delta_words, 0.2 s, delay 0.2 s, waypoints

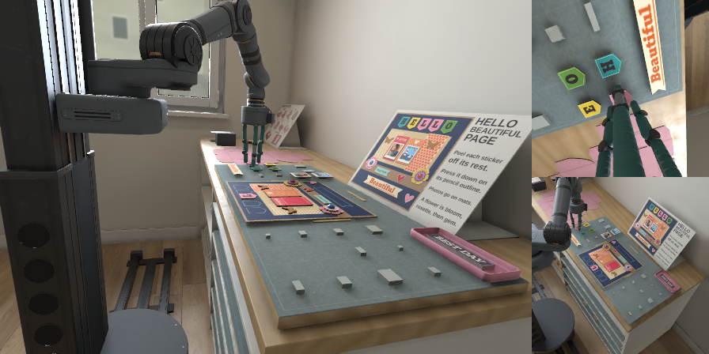R -37 207 1067, 0 100 0, -77 0 -63, 41. Base. Camera 251, 2 25 97, 100 -7 0

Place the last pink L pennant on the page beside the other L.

R up 30 near 33 ccw 22 close 5 B500499500
